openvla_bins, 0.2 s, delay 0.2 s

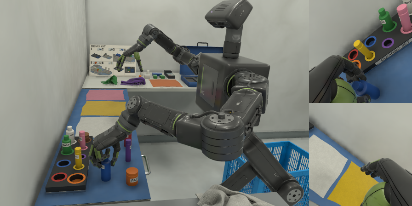R -127 -175 1325, -5 95 32, -98 1 -17, 96, tips 15 -12 123, 21 106 124, 4 106 125, -13 107 122, -28 104 102. L -161 196 830, -5 95 31, 98 0 18, 26, tips 15 -25 125, 23 -66 125, 6 -66 125, -10 -40 61, -21 -39 55. Base. Camera 1321, 5 -95 -32

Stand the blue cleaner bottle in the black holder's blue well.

128 128 128 128 128 128 255 128 128 128 128 128 128 128 128 128 128 128 128 128 128 128 129 112 123 128 128 128 29 128 127 128 128 128 128 128 129 127 128 127 127 128 128 128 128 128 128
